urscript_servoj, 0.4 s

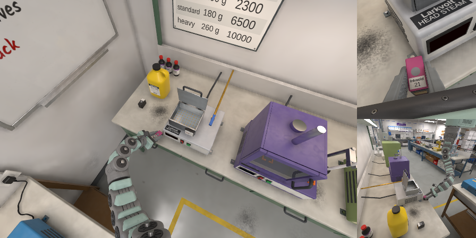R joints -37 4 -17 18 -78 -24 -106, 544 305 53, 69 -22 -69, -31 -95 0, 31. Torso joints 526. Camera 278 28 945, 42 21 -88, 44 -90 0
servoj([-0.6417, 0.0781, -0.2993, 0.3093, -1.3556, -0.4110, -1.8429])
rq_move(182)
set_torso([0.526])

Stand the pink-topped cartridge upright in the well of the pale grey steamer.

servoj([-0.6873, 0.0681, -0.3658, 0.3861, -1.4279, -0.4405, -2.0963])
rq_move(255)
set_torso([0.527])
